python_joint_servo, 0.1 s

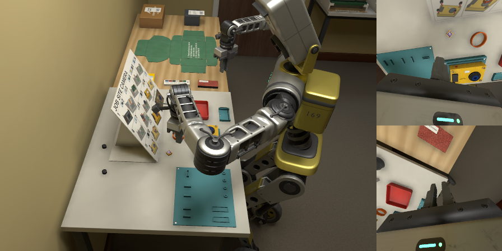R joints 96 69 -91 123 -86 93 -96, 360 -273 122, 0 0 -100, -50 -87 0, 14. L joints 107 68 -104 123 96 -88 54, 362 268 123, 0 0 -100, 0 -100 0, 0. Torso joints 377. Base. Camera 40 1042 942, 26 -70 -67, -92 -38 4
right.servo_j([1.669, 1.206, -1.590, 2.147, -1.503, 1.615, -1.678])
right.gripper.move(0.014)
left.servo_j([1.863, 1.185, -1.814, 2.143, 1.681, -1.534, 0.942])
left.gripper.move(0.000)
torso.move(0.377)
base.move(0.000, 0.000, 0.000)

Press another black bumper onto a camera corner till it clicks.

right.servo_j([1.669, 1.205, -1.590, 2.148, -1.502, 1.616, -1.677])
left.servo_j([1.864, 1.188, -1.814, 2.146, 1.679, -1.533, 0.942])
base.move(0.015, -0.001, -0.079)
